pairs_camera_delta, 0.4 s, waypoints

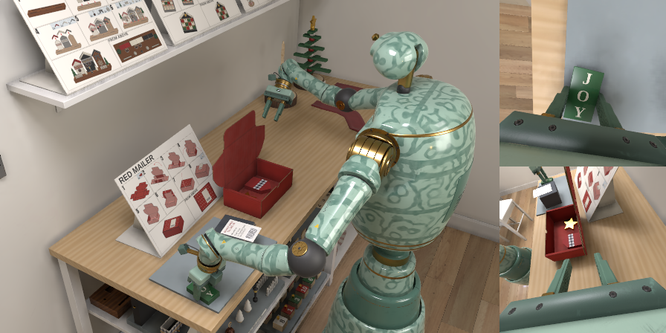R 83 -201 2018, -37 92 -13, -86 -28 43, 43. L -137 367 1496, -17 75 64, 63 -42 66, 49. Base. Camera 1143, 1 -84 -54

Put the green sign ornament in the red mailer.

R: position x=+0 y=+0 z=+0 | L: position x=+0 y=-18 z=-12 rotation rx=+0.0 ry=+0.0 rz=+0.1 grip=-7 | base forward=+0 left=+0 turn_left=+0.0
